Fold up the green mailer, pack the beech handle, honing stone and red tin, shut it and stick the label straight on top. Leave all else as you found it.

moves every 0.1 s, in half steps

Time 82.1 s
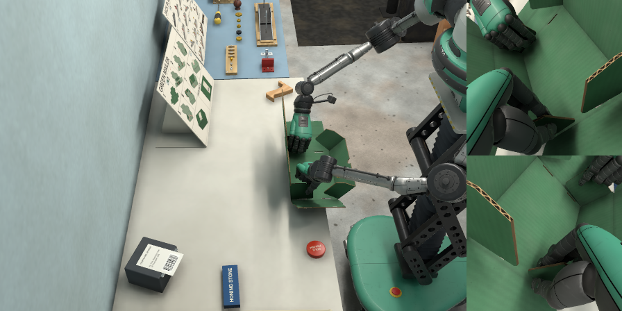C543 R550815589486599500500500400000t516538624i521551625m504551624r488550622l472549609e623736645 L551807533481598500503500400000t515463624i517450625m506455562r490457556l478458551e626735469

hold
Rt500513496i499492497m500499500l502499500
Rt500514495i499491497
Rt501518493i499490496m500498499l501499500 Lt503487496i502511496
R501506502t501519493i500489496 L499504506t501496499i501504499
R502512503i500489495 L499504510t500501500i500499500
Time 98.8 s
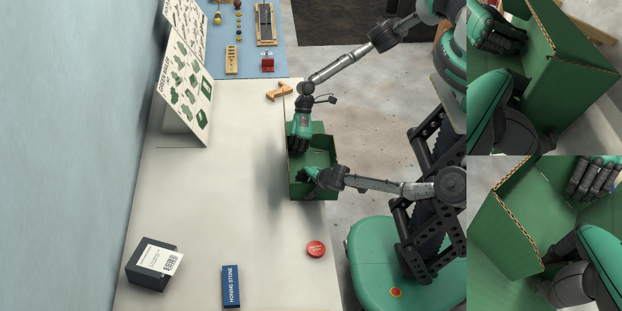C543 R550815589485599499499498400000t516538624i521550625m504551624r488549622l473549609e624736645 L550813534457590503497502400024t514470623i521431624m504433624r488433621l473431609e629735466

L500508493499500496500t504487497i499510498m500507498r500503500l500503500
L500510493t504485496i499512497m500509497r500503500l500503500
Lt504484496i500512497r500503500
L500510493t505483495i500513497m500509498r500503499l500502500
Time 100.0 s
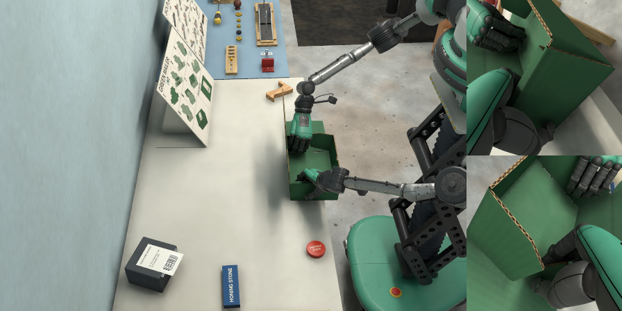C543 R550815589485599499499499400000t516538624i521550625m504551624r488549622l473549609e624736645 L550813532459591503497501400004t514461621i520442623m504442624r488441620l472439609e630735465

Lt506477490i500512496m500509497l500503500
L501506504t507476489m500510496
L501504504500500507500t503487495i500506498m500505498l500501500
L501498502499500524500t500500499i499500500m500499500r499500500l500499500
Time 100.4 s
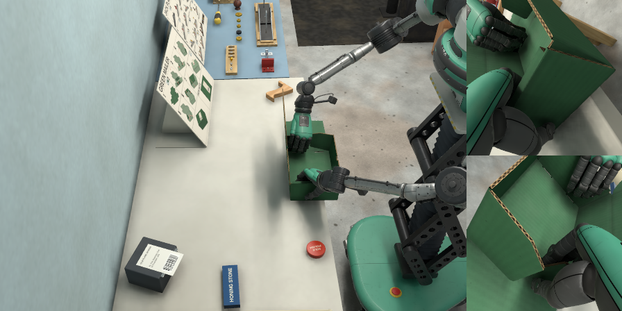C543 R550815589485599499499498400000t516538624i521550625m504551624r488549622l473549609e624736645 L551813532457590503497502400004t514462622i520443624m504442624r488441620l472441610e630735465

L501492502500500536500r500499500l500498500
L498490501501500538500t500499500
L497492499501500531500
L497496499502500521500
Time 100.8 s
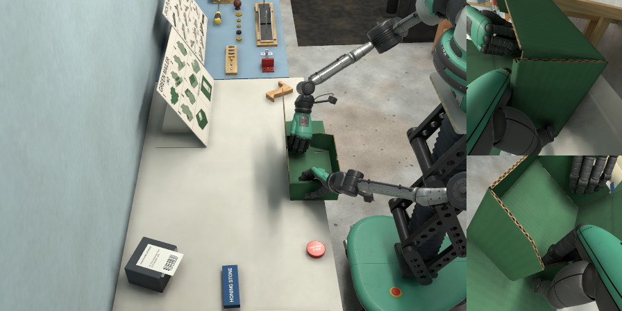C543 R550815589485599499499498400000t516538624i521550625m504551624r488549622l473549609e624736645 L550811532436577503497501400007t514463622i520441624m504441624r488440620l472439610e637736461

L497500499501500512500i501501499m501502499r500501500
L496504501499500506500t500497499i501502499
L496510501
L497516499
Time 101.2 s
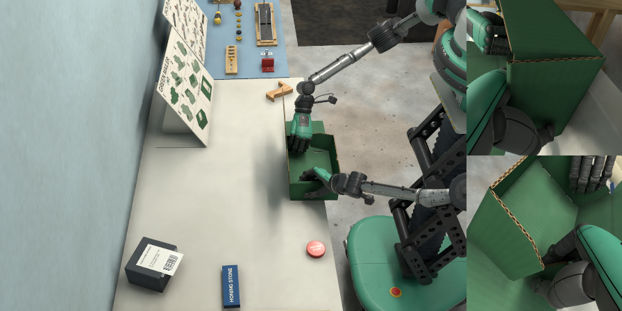C543 R550815589485599499499498400000t516538624i521550625m504551624r488549622l473549609e624736645 L550811532432573503497501400007t514462622i521441624m505441624r488440620l472439610e638736461

L497518499t500497499i500503499m500503499
L497518499
Lt500497498i499503499
Lt501496498
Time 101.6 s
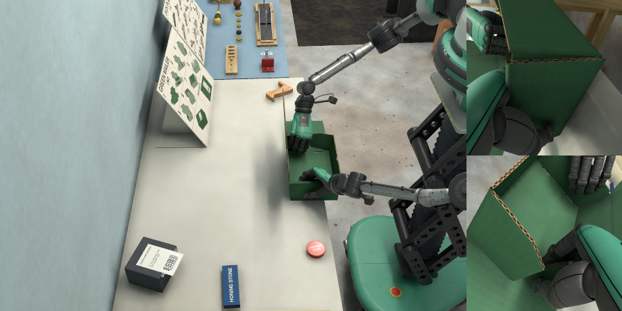C543 R550815589485599498499498400000t516538624i521550625m504551624r488549622l473549609e624736645 L550811532433574503497502400006t513463622i520442624m505441624r488441620l472439610e637736461

Lm499502499
Lt502504502i501496501m499499501r499499501l500498500
Lt502501502i501498501r499502501l500501500
R508536512t501515495i499492497r500498499 L497512499t501499500i501500500r500502501
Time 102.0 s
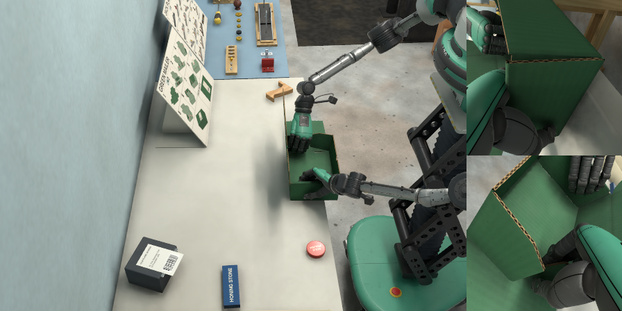C543 R550815589485599498499498400000t516538624i521550625m504551624r488549622l473549609e624736645 L550812532433574503497502400010t515465623i520439624m504440625r487440621l472439610e637736461

R506534508t500505499i500497499m500499500r500499500 L497498499500502500500t499498499i499502500m500501500r501501500l500501500
R502530506503500498500t500499500i500501500m500501500r500501500l500501500 L497480499499502496500i499501499m500501499r501499499l500499500
R501522504502500499500t500499500i500502500m500502500r500502500 L495464503499502491500t499501499i499500499m500500499r500498499l500498500
R501514504t500498500i500503500m500503500r500502500l500503500 L496454505499500488500t499502500i500499500m500498499r500497499l500497500
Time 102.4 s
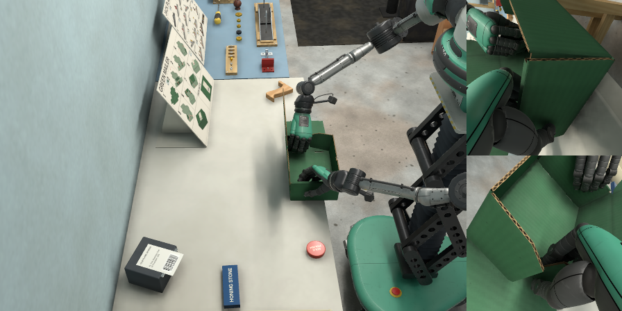C543 R550815589486599499499499400000t516537624i521551625m504552624r488551622l473550609e624736645 L550808532436577503496501400009t514464622i520440624m504440624r488440621l472439610e637734460

R499502503t500497500i500504500m500503500r500503500l500503500 L499448506501500483500t499503499i500497500r500497500l500496500
R501492502t500493500i500509500m500506500r500507500l500506500 L503442508501500480500t500507500i500493500m500492500r500492500l500492500
R500478500499500503500t500487500i500516500m500512501r500513500l500518500 L511438509499500477500t501515502i500487501m500486501r500489501l499485500
R502466499501500504500t500485500i500518500m500515501r500517500l500521500 L519440514498500472500t501522502i501482501m500483501r500484501l499484500
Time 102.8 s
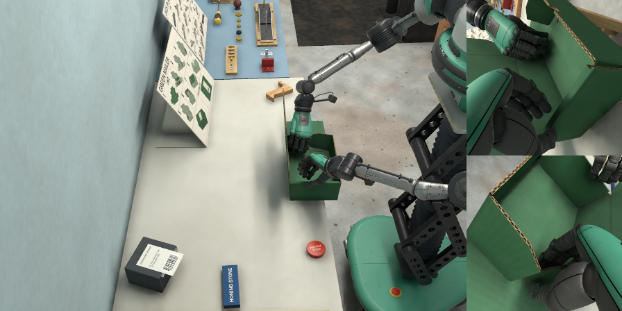C543 R550813589485599499499499400016t516530624i521561625m504560624r488559622l473559610e624736647 L551796534448585503496501400026t514473622i520432624m504431624r488431621l472429610e635730457

R506454501502500506500t499484500i500518501m500518501r500518500l500522500e508484533 L512458528500500471500t501521502i501481502m500482501r500483501l500483500
R509444503503502508500t499484500i500517501m500517501r500518500l499519500e512478543 L504482545500500471500t501513501i501488501r500487500l502489499
R512436507504502509500t500483500i500516500m500518500r500519500l500518499 L499496568498500472500l502495499
R516436509506500508500t500482500i500516500m500518500r500519500l500515497 L496500577498500475500l501499499
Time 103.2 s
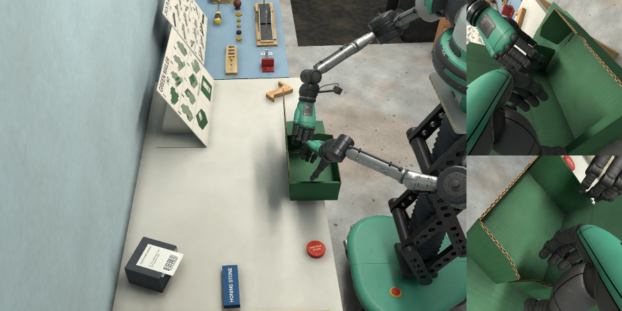C543 R551801590479598502498501400060t515509624i521584626m504583626r488583622l472587609e627732655 L553791543466594502497501400064t515493625i521414626m504414625r488414622l473414610e627731462

R518442512504500507500t500484500i500516500m500518500r500518500l500514495 L496506560498500482500i500499500l499496499
R522448514502502503500t500485499i500516499m500518500r500517499l500512494 L497514531
R532456527497510495500l500508496 L495536511499500498500l499497499
R544462545488520486500i500505499 L494556502
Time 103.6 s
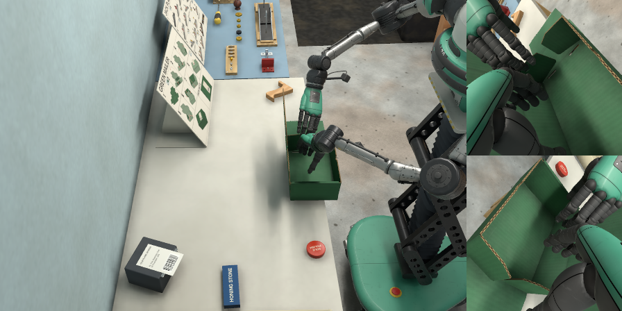C543 R556790593477597504495502400096t515489623i521605625m504605626r487605621l473601604e632727664 L553795551474597501497500400065t515493625i521413626m504414625r488413622l472411609e622733471

R557470565480534477500 L491570501
R564476578474546472500 L491574501
R556482573470552469500 L496562501
R546488558468556471500 L497546499
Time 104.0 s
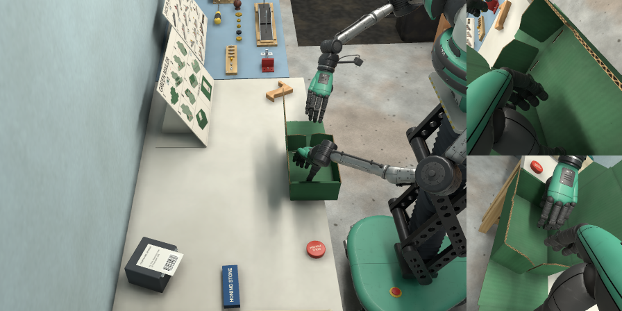C543 R569784608494599490464489407096t515488623i521605625m504607625r487606621l472604602e646717677 L551809551475597501497500400065t515493625i521413626m504414625r488413622l472411609e622737477

R530498538467564476500 L499536498
R516506521468570480500 L501530497
R507508510474558486500 L502520499
R504508507480542492500 L500512500
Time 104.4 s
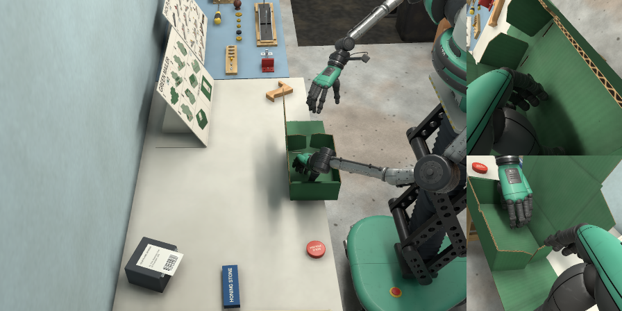C543 R573784612499595469425479437096t515488623i521605625m504607625r487606621l472604602e655708683 L551815551474597502496501400065t515493625i521414626m504414625r488413622l472411609e622738480

R502508503485534496500 L499514498
R501508504487532494500 L499516498
R499508506487532494500 L498520497i501498500
R502512503485534496500 L498522497
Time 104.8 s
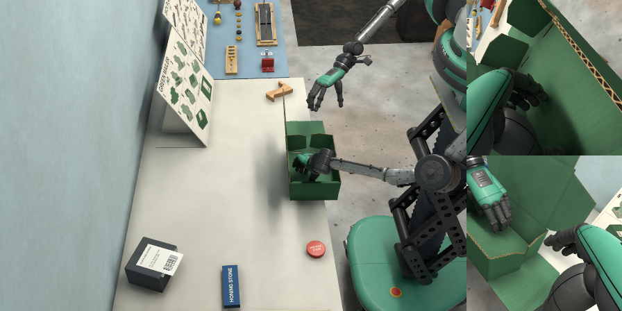C543 R574785613493592460411476460096t515488623i521605625m504607625r487606621l472604602e657705684 L551815552474596503496502400065t515494625i520415625m504414625r488413622l472411609e622739481

R504514502481536496500 L499526496
R507522507479538497500 L499528496i501497500
R527536516486530504500
R555554521493520512500 Li501496500
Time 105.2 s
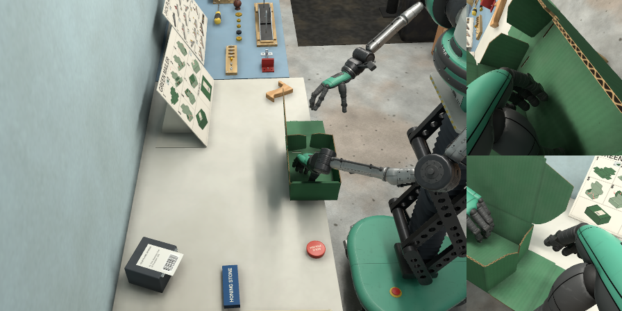C543 R578790614482586451405472486096t515488623i521605625m504607625r487606621l472604602e673717679 L551815552474596503497502400065t515494624i521415625m504414625r488413622l472411609e622739481

R577572519500514519500 Lt500498500i501496501
R588584516504512521500 Li501495501
R570588509508512523500e568542443
R542586501510512522500e543556435
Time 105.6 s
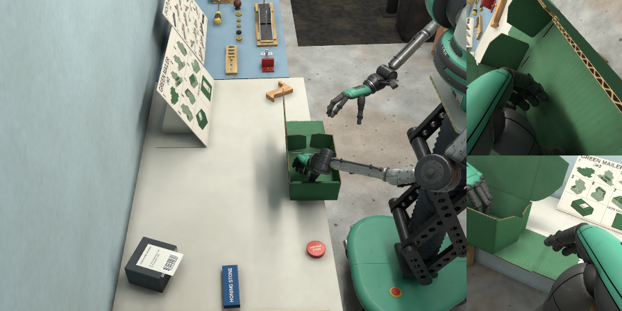C543 R594806618465582456409458494096t515488623i521605625m504607625r487606621l472604602e690723669 L551815552474596503497502400065t515494624i521415625m504414625r488413622l472411609e622739481

R518584491512510521500 Li502495501
R505582482512510521500 Lt501498500i502494501
R500580478513510523500
R498576479511510524500
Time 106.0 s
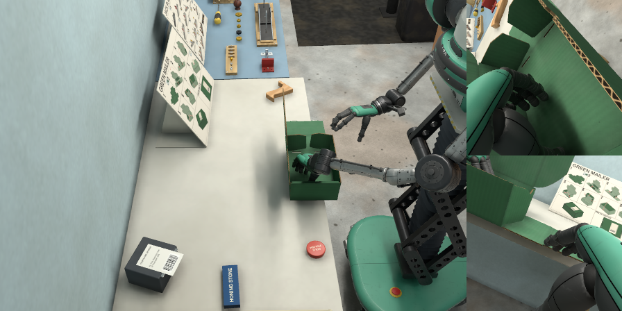C543 R597823615448578466418443496096t515488623i521605625m504607625r487606621l472604602e691737654 L551815551474596504496503400064t515493624i521415626m504414625r488413622l472411609e622739481

R487572484507508524500 Lt500498500
R470568491502504528500 Li502494500
R455546497499500520500
R447520499500498507500 Li502493499
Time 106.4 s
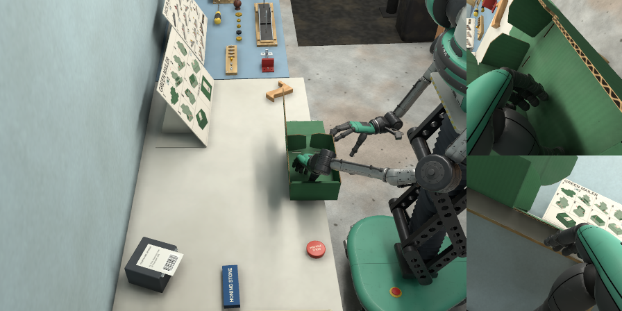C543 R592835612432567470430429498096t515488623i521605625m504607625r487606621l472604602e678749641 L551815551474596504497503400064t515493624i521414626m504414625r488413622l472411609e622739481

R445508503
R443504504 L501530497494500499500
R459502503500500500500
Lt500498501i501493500
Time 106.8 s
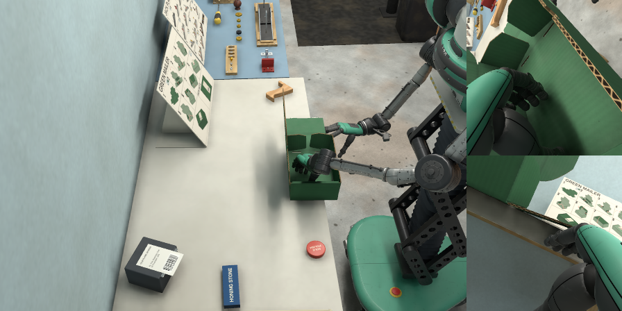C543 R582836612432567469431428497096t515488623i521605625m504606625r487606621l472604602e670751639 L551815551474596503497502400064t515493624i521414625m504414625r488413622l472411609e622739481

hold
hold
Lt500499501i501493501
hold
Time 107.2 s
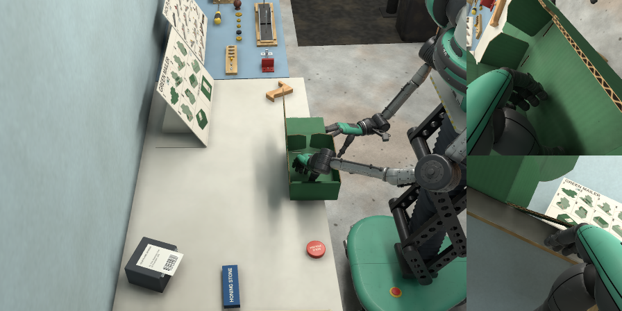C543 R581836612432567469431428497096t515488623i521605625m504606626r487606621l472604602e670751639 L551815551474596502497502400064t515493625i521414625m504414625r488413622l472411609e622739481

R494502502
R492504503 L499530498i502492500
Lt500499500i501498500
Rm500500499 Lt500493500i500503500m500502500
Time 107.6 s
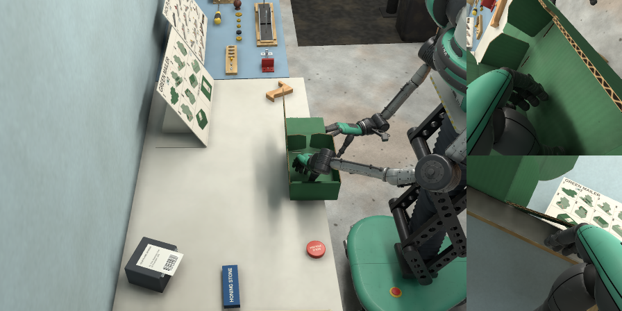C543 R581836613432567469431428497096t515488623i521605625m504606626r487606621l472604602e670751639 L551815551474596503497502400064t515493625i521414626m504414625r488413622l472411609e622739481

Lt501487499i500506500m500504500
Lt501486499i500506500
Lt501488499i500505500m500501500
R496498501t500508501i500496501m500496500r500496500l500498501 Lt502494500i500502500m500499500
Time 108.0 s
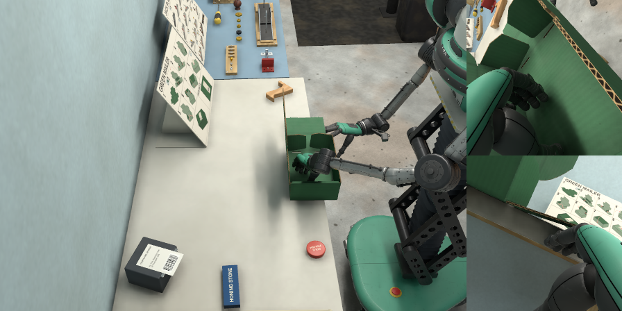C543 R581836613432567469431428497096t515488623i521605625m504606625r487606621l472604602e670751639 L551815552474596503496502400056t513488624i520416625m504417625r488413622l472411609e622739481

R493484500i500495501m500494501r500494500l500497502 Lt502498500i500501500m500498500
R490470499497498499500t500506501m500494500r500494500 Lt502500500i501500501m500498500
R486462500497496499500i500501499m500495500r500495500 Lt502501500i501499501
R486462500496496498500t500501500i500503498l500497502 L498530494t502502500m500499500
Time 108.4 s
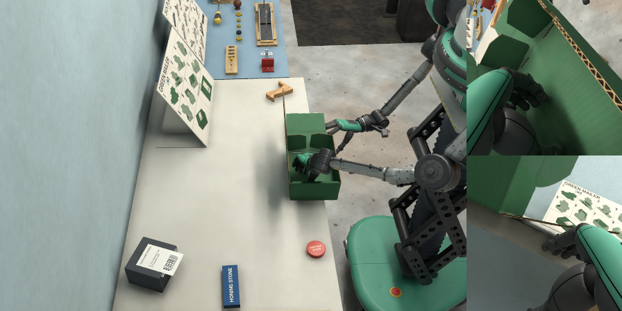C543 R580831612433566468431428497086t515496624i521595627m504598625r488599621l472601604e673749643 L551815552474596503496502400058t513488624i520416625m504415625r488413622l472411609e622739481

R486460497495496496500i500504498l500497502 L500530493m500499500
R485458496496494493500t500503500i500507498 Lt502502501i500498501
R484458494494490492500t500509501i500504499m500498500
R484462494493490490500t500515501i500499500m500497500 Lt502503501
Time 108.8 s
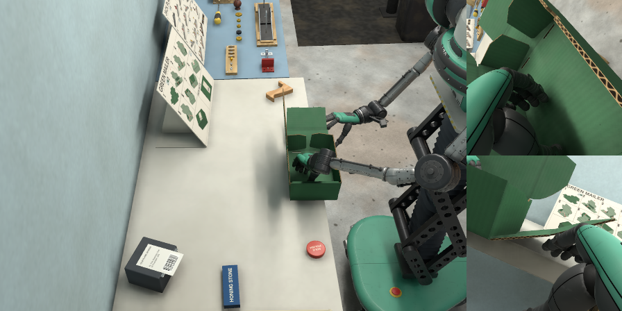C543 R577822612437568462428431496081t515500625i521597627m504595625r488598621l472597606e677745650 L551815552474596504496503400058t513489624i520417625m504414625r488413622l472411609e622739481

R489478495t500497500i500500499m500502500 Li501497500
R493492497498498497500i501504497 Lm500499500
Ri501508496
Ri501507496
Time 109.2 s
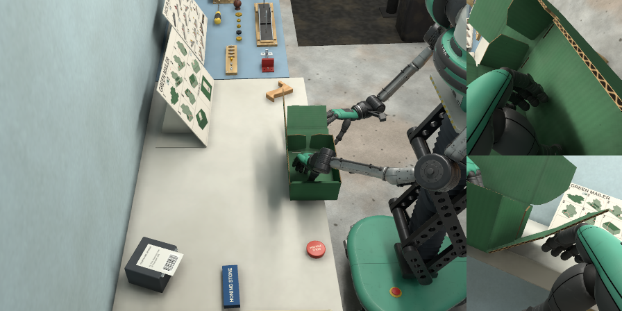C543 R577819611440569459426433496083t515498625i521596626m504597625r488598621l472597606e677743653 L551815552474596503496502400059t513489624i520417625m504414625r488413622l472411609e622739481

Ri500504497
hold
hold
R489480488497492488500i501499500 L499530491
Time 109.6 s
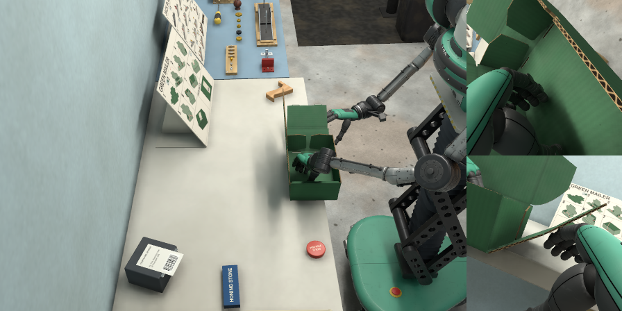C543 R577819611440569459426433496086t515497625i521599623m504597625r488598621l472597606e677743653 L551815552473596503496502400059t513489624i520417624m504413625r488413622l472411609e622739481

R485458477495486477500i501498501
R484450472495484477500i501497501
R485454469495484482500
R478458467494484487500i500500501
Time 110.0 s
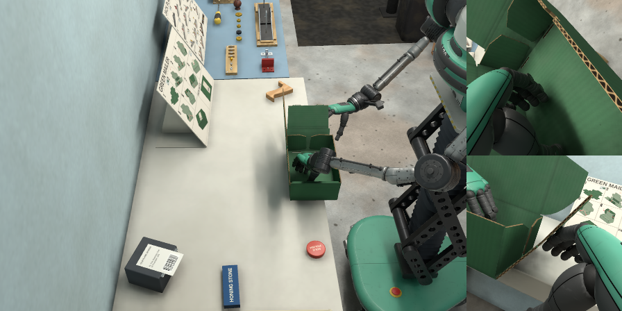C543 R575810605456575450418444490084t515497625i521595624m504597625r488598621l472597606e674737662 L551815552473596503496502400059t513489624i520417624m504413625r488413622l472411609e622739481

R473462467496486493500
R470468469498494511500i500503501
R468474473500502529500i501505500
R469482475500510540500
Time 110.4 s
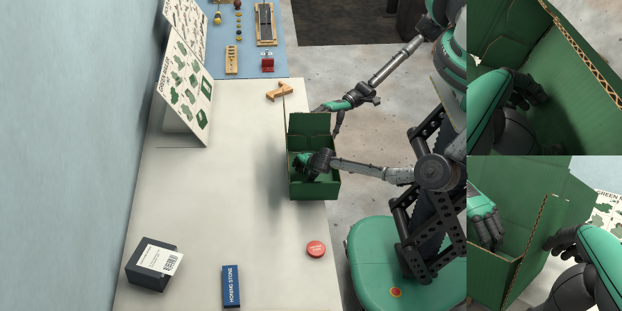C543 R570802599453570447422438487084t515497625i521596626m504597625r488598621l472597606e671738661 L551815552474596503496502400059t513489624i520417624m504413625r488413622l472411609e622739481

R470488477503512544500
R476490478509504528500
R481490479517494511500
R484490479525486498500
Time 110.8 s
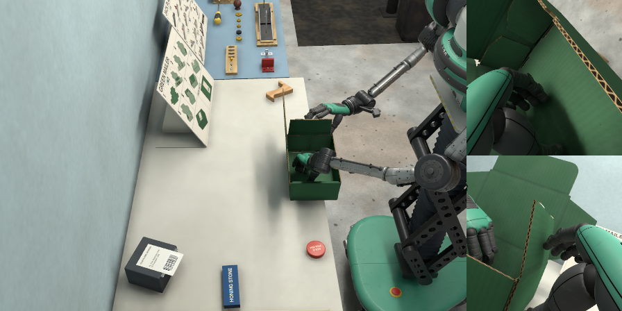C543 R565799594437562452437424485085t515497625i521598625m504597625r488598621l472597606e672744653 L551815552473596503496502400059t513489624i520417624m504413625r488413622l472411609e622739481

R486492478529482493500i501500500
R487496480531480492500
R486502478532478491500i502499500
R484502479533478488500
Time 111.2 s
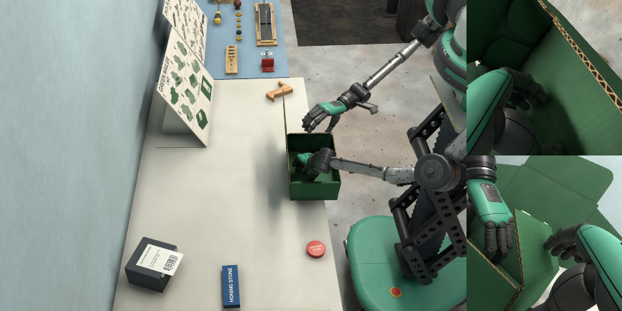C543 R563798590447574459437433460085t515497625i520598625m504597625r488598621l472597606e665740659 L551815552473596503496502400059t513489624i520417624m504413625r488413622l472411609e622739481

R485502484532480486500
R487504487531488485500
R488508489530494480500
R491510489528496474500i501499501
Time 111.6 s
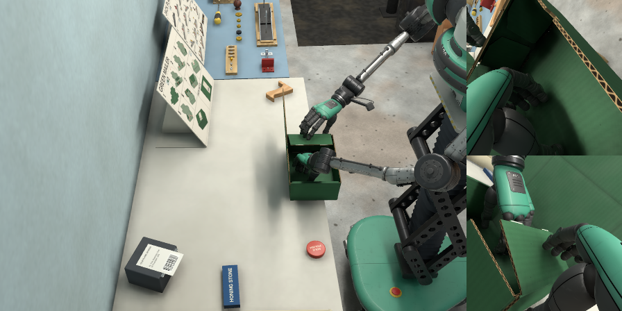C543 R562799588460587473435452441085t515497625i521597625m504597625r488598621l472597606e655735665 L551815552473596503496502400059t513489624i520417624m504413625r488413622l472411609e622739481

R490512492526496473500
R491510497517498482500
R493506497
hold
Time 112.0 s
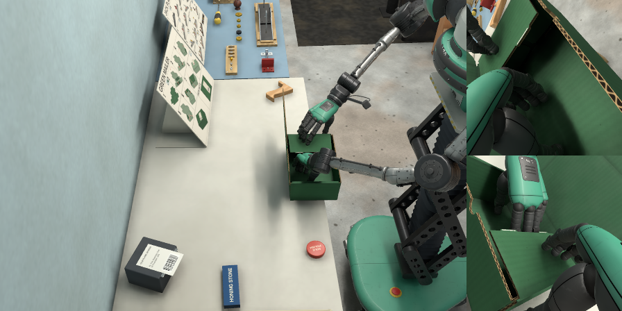C543 R561800587471594484431468435085t515497625i522596626m504597625r488598621l472597606e647732666 L551815552473596503496502400059t513489624i520417624m504413625r488413622l472411609e622739481

Ri500500499
R492504498503496501500t500502500i499499499m501497500r500496500l500497501
R482504498520472508500t500507500i499494500m500491500r500491500l500492503e455474508
R472506497539446520500t500511500i499489500m500488500r500487500l500488502
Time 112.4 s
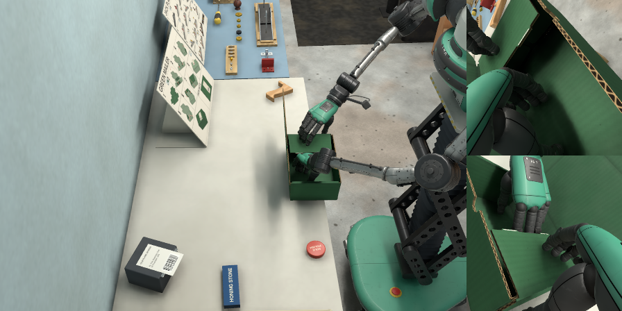C543 R560800587470594487438470428079t515500625i521594625m504595625r488593621l473591609e644730667 L551815552473596503496502400059t513489624i520417624m504413625r488413622l472411609e622739481

R467506500544438523500t500510500i500487500m500488500r500487500l500488501
R468508502540442524500t500510500i500488500m500488500r500488500
R473508503530454521500t500510500i500489500m500490500r500495500l500498499
R478510503519464518500i500495500m500495500r500496500l500499500
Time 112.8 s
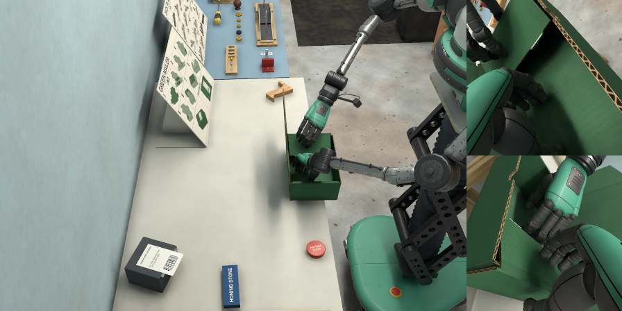C543 R554801587456590498477486404052t515514625i521582625m504579625r488578621l473579609e625717667 L551815552473596503497502400059t513489624i520417624m504413625r488413622l472411609e622739481

R483518499513472516500t500502500i500495500m500497500
R482522495507478514500i500499500m500499500r500496500l500497500
R487526492504484509500t500505499i500497500m500498500l500497500
R490528492503488505500
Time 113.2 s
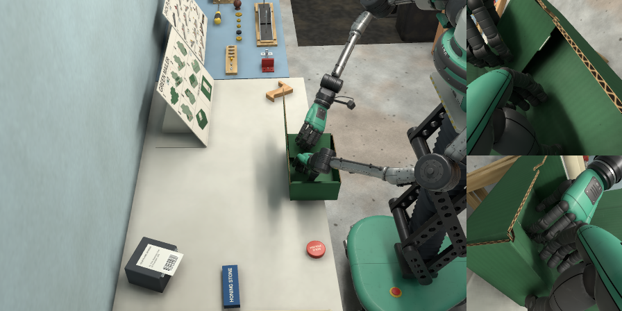C543 R551804586447585495495491401046t515517625i521580625m504576625r488575621l473577609e617712664 L551815552473596503496502400059t513489624i520417624m504413625r488413622l472411609e622739481

R494530494504492499500t500507499i500495500m500497500r500497500l500497500
R495530496504496492500i500495500m500497500r500496500l500496500
R498534497509498484500t502509499m500497500
R498534497510500479500t502510499i500496500m500497500r500497500l500498500
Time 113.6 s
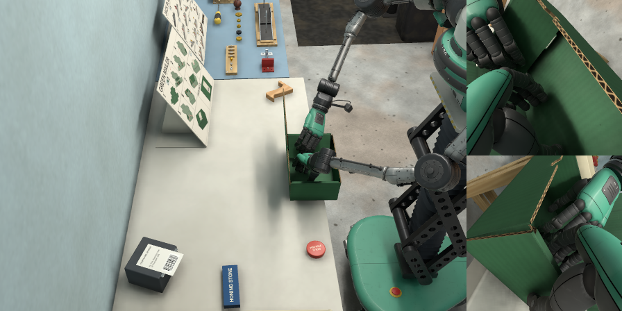C543 R551809586450587497498495400040t514519624i520575625m504572625r488571621l473573609e610708658 L551815552473596503496502400059t513489624i520417624m504413625r488413622l472411609e622739481

R496524498508502483500t502507500l500498500
R494512499t502504500i500499500m500499500
Rt502502500
R498504497t501500500i501501500m500501500
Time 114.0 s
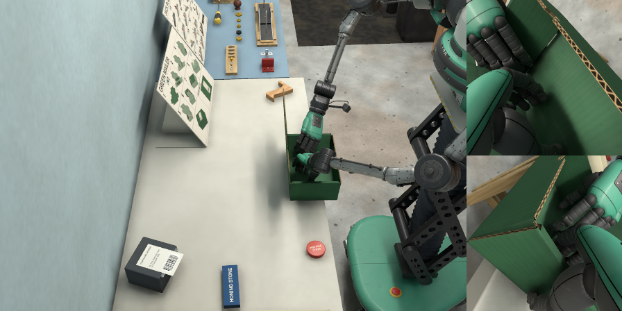C543 R551812587456590500497499400036t515521624i520574625m504571625r488569621l473571609e604704653 L551815552473596503496502400059t513489624i520417624m504413625r488413622l472411609e622739481

hold
Rt501505500i500499500m500499500
R499508503501500497500t502517496i500491498m500496499
R498510508499498496500t502519496
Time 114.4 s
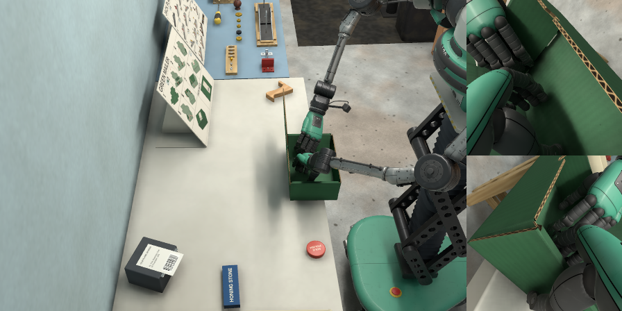C543 R551812587456590500497499400034t514523624i521573625m504571625r488569621l473571609e604704652 L551815552473596503496502400059t513489624i520417624m504413625r488413622l472411609e622739481

R499510510t503519495i500489498m501493498r500497500l500497500
R499506506499500496500t504517496i499490499m501494499r500496500l500496500
R499508506498500494500t504515496i499489498m500494499r500496500
R500508507t505516495i500488497m500492498r500497500l500497500
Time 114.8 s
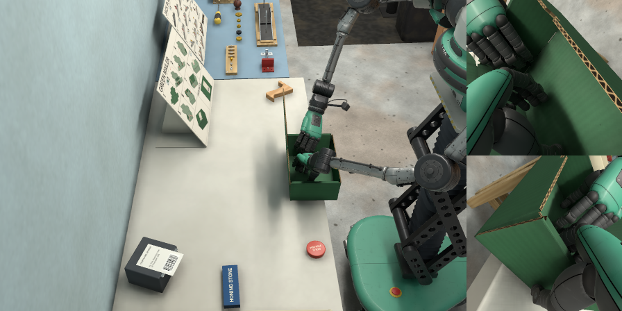C543 R551813589459591499498498400024t514530623i520570625m504568625r488566621l473567609e601701650 L551815552473596503496502400059t513489624i520417624m504413625r488413622l472411609e622739481

R500510507t505518495i500486497m500491498r500497499
R500510507t506519494i500485496
Rt506520494m500490497r500497499
R500510507
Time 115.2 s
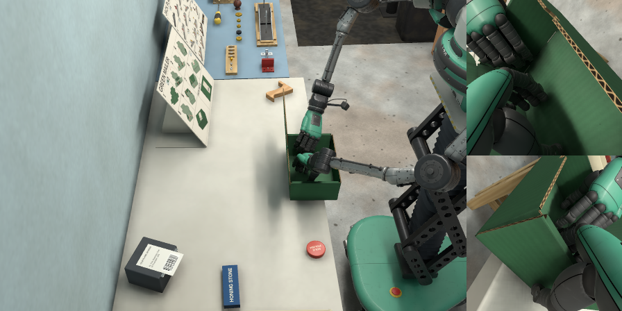C543 R551813589459591498499497400022t514532623i521569625m504567625r487565621l473565609e601700650 L551815552473596503496502400059t513488624i520416624m504413625r488413622l472411609e622739481

Rt506521492i499484495
Rt506522491i499483495m501489496r500497499l500497500
Rt507522491m501489496r500497499
Rt507522491i500485495m501490497r501497499
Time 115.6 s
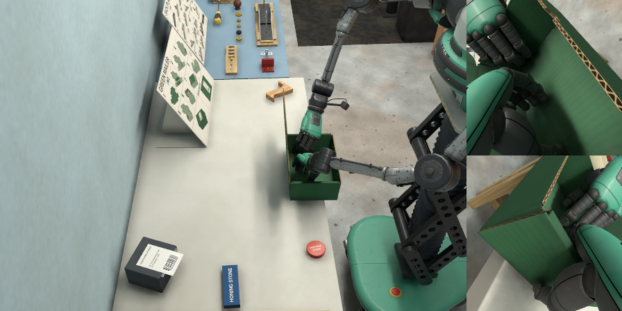C543 R551813590459591499498498400011t514536622i520562624m504562624r487562620l473563609e601700650 L551815552474596503496502400059t513489624i520417624m504413625r488413622l472411609e622739481

Rt507523491i500486496m501491498r500498500l500498500
Rt507523491m500492498
Rt507523490i500489496m500492497l500497500
Rt508525489i500487496m500491497r500498500l500497500
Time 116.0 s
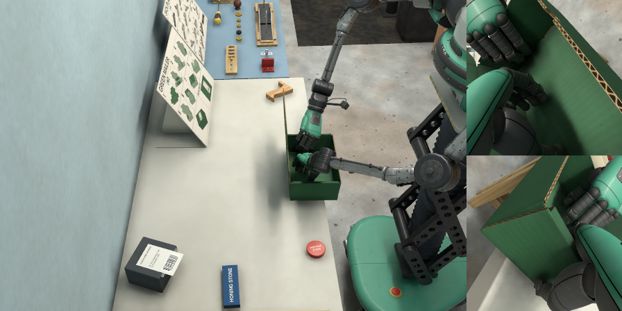C543 R551813591459591499498498400004t514539621i520558623m504558624r487560620l473561609e601700650 L551815552474596503496502400059t513489624i520417624m504413625r488413622l472411609e622739481

R500506493500500500500t506518493i500490497m501493498r500499500l500498500
R503502491499500510500t502505498i500497499m500498499l500501500
R503498491497500521500t500501500i500501500m500501500r500501500l500502500
R500494493499498527500t500502499
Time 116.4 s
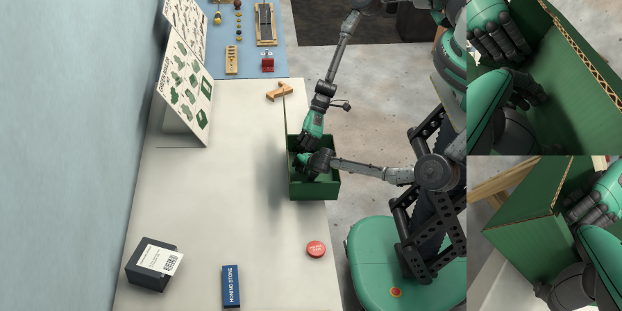C543 R552813590452588499498498400007t512535623i521557623m504557624r487560620l473560609e608707657 L551815552474596503496502400059t513489624i520417624m504413625r488413622l472411609e622739481

R496490498499498532500m500501500
R492488503499500532500i500499500
R491492504500502526500t500507498i500498500
R491496504500502519500t500507498
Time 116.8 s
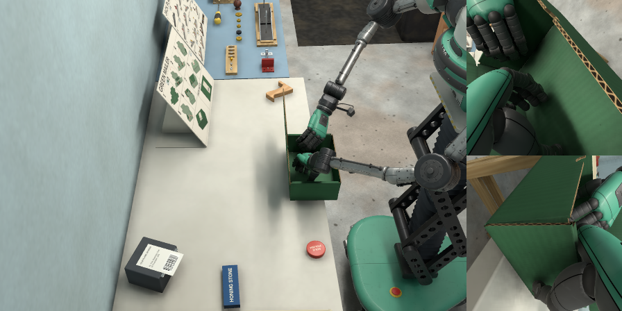C543 R552811590436577499499498400008t514535623i521558624m504558624r487560620l473561610e626723664 L551815552473596503497502400059t513489624i520417624m504413625r488413622l472411609e622739481

R491502504501500512500t500507498i499498499
R492506503
R494512502t499507498i499497499
R494518502t499507497i500497499
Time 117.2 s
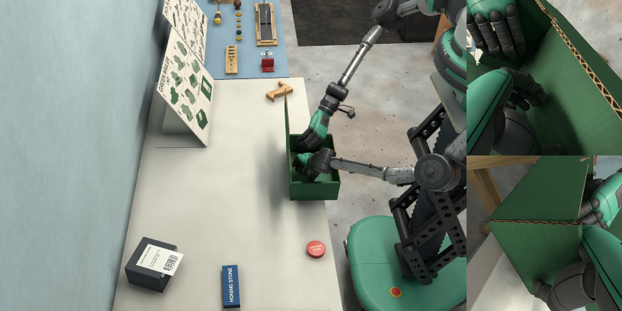C543 R551811591432574500499498400007t514537622i520558624m504559624r487560620l473561610e630726663 L551815552473596503497502400059t513489624i520417624m504413625r488413622l472411609e622739481

R494518502
R494518502t499508497i500497499
hold
Rt500509497i500497499
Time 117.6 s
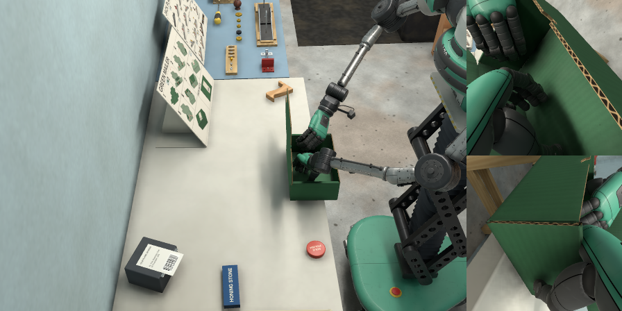C543 R551811591433574500498498400006t513537622i520557624m504559624r487560620l473561610e629726663 L551815552473596503497502400059t513489624i520417624m504413625r488413622l472411609e622739481

hold
R494514502t502496502i501505502m500498502r500498501l500494500 L499516491
R496512501t502494503 L499486491
R497508499m500497501r500497501l500494500 L498456497t502503500
